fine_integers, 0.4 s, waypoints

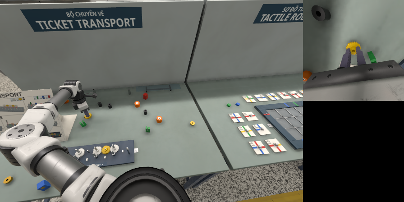R 776 350 851, -3 5 -100, -86 -52 0, 18. Base. Camera 250 -10 1470, 69 -9 -72, -12 -99 0
77611,35036,85062,-27085,15280,875,1753,0,0,0

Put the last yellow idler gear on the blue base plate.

73737,34008,90790,-28794,11871,926,49,6,10,0
